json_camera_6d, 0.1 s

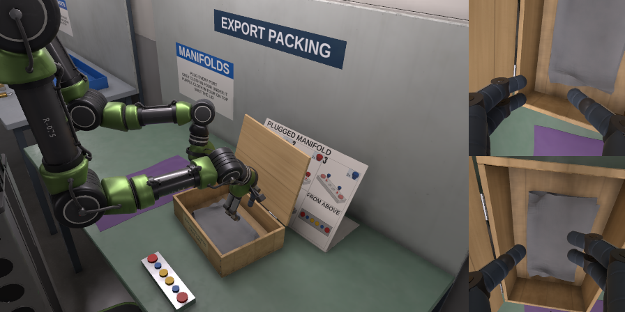R 25 159 1104, -1 74 67, -73 45 -51, 48, tips 0 -33 145, 12 31 147, -12 31 146. L -62 70 1224, 39 73 57, -76 60 -25, 47, tips 0 33 146, 12 -31 147, -12 -31 146. Base. Camera 871, 1 -84 -54
{"right": {"position": [0.025, 0.159, 1.104], "rotation": [0.684, 0.493, -0.537, -0.729, 0.454, -0.512], "gripper": 0.048, "thumb": [0.000, -0.033, 0.145], "index": [0.012, 0.031, 0.147], "middle": [-0.012, 0.031, 0.146]}, "left": {"position": [-0.062, 0.070, 1.224], "rotation": [0.518, 0.336, -0.787, -0.762, 0.599, -0.246], "gripper": 0.047, "thumb": [0.000, 0.033, 0.146], "index": [0.012, -0.031, 0.147], "middle": [-0.012, -0.031, 0.146]}, "base": [0.000, 0.000, 0.000]}

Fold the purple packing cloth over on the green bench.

{"right": {"position": [-0.006, 0.139, 1.085], "rotation": [0.758, 0.406, -0.510, -0.652, 0.459, -0.604], "gripper": 0.050, "thumb": [0.000, -0.034, 0.145], "index": [0.012, 0.033, 0.147], "middle": [-0.012, 0.033, 0.146]}, "left": {"position": [-0.096, 0.028, 1.206], "rotation": [0.479, 0.259, -0.839, -0.692, 0.699, -0.179], "gripper": 0.050, "thumb": [0.000, 0.034, 0.146], "index": [0.012, -0.033, 0.147], "middle": [-0.012, -0.033, 0.146]}, "base": [0.000, 0.000, 0.000]}
